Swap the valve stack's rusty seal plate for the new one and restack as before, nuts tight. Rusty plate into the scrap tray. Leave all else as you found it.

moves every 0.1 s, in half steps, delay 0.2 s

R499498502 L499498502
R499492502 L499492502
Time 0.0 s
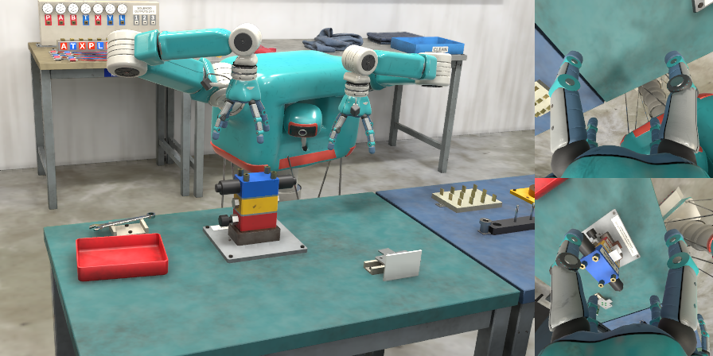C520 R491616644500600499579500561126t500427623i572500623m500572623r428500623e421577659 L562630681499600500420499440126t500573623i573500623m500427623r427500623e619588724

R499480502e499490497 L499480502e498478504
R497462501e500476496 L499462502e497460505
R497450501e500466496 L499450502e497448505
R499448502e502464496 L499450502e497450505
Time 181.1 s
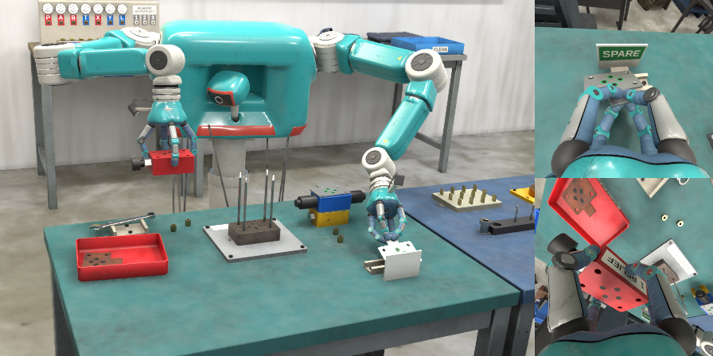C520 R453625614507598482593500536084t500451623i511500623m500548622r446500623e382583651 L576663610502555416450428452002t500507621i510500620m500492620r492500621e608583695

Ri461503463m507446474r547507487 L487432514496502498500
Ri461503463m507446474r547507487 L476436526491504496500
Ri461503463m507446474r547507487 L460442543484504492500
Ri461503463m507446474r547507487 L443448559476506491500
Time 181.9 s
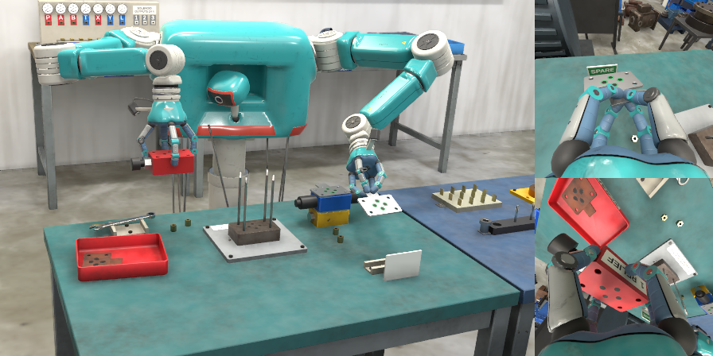C520 R453624614507598482593500536084t500451623i511500623m500548622r446500623e382583651 L561640626502537407442425469002t500507621i510500620m500492620r492500621e611575700

Ri461503463m507446474r546507487 L433460572473506487500i465502464r537501462e471524464
Ri461503463m507446474r546507487 L434460570473504487500i465502464r537502462
Ri461503463m507446474r546507487 L443466559473502487500i465502463r537502462
Ri461503463m507446474r546507487 L456474546473502487500i465502463r537502462
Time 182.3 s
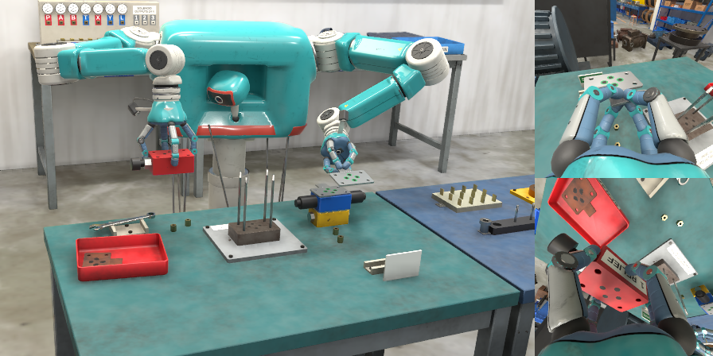C520 R452625614507598482593500536084t500451623i511500623m500548622r446500623e382583651 L546632641500518402434426486002t500507621i510500620m500492620r492500621e605580693

Ri461503463m507446474r546507487 L475482530480502491500i465502463r537502462
Ri461503463m507446474r546507487 Li465502463r537502462
Rt500536490i461503463m507446474r546507487 Li465502463m500532471r537502463
Ri461503463m507446474r546507487 Li465502463r537502463
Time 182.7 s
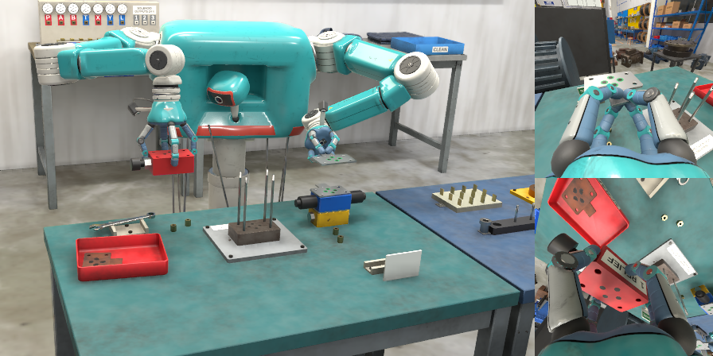C520 R452624614507598482593500536084t500451623i511500623m500548622r446500623e382583651 L540628647500505400429429496002t500507621i510500620m500492620r492500621e599586688

Ri461503463m507446474r546507487 Li465502463r537502463
Ri461503463m507446473r546507487 Li465502463r537502463
Ri461503463m507446473r546507487 L493496501i466502463r537502463
Ri461503463m507446474r546507487 L472496498i466503463r537502463
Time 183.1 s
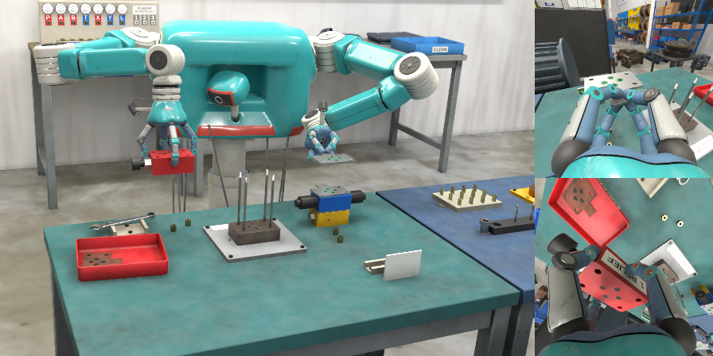C520 R452624614507598482593500536084t500451623i511500623m500548622r446500623e382583651 L540628647500505400429429496002t500507621i509500620m500492620r492500621e600586688

Ri461503463m507446474r546507487 L446498492500498500500i465503463m499532471r537503463
Ri461503463m507446474r546507487 L419498484i465503463r537503463
Ri461503463m507446474r546507487 L401498480i465503462r537503463
Ri461503463m507446474r546507487 L392498480498498499500i465503462m499531471r537503463
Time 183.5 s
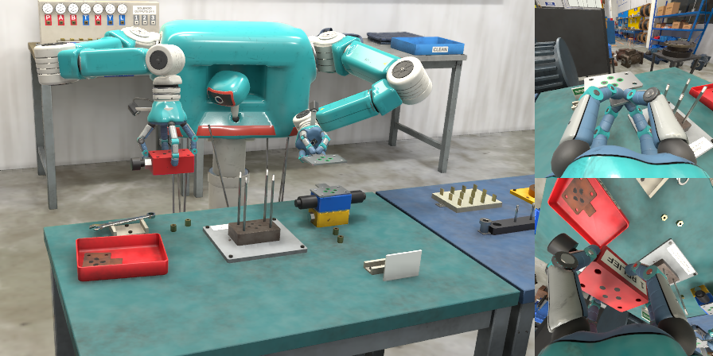C520 R452624614507598482593500536084t500451623i511500623m500548622r446500623e382583651 L529628645501506400430429495002t500507621i509500620m500492620r492500621e590591681

Ri461503463m507446474r546507487 L390498481i465503462r537503463e394528463
Ri461503463m507446473r546507487 L391498482500498500500i465503462m499531472r537503463
Ri461503463m507446473r546507487 L402498482i465503462m499531472r537503463
Ri461503463m507446474r546507487 L425498486i465503462m499531472r537503463
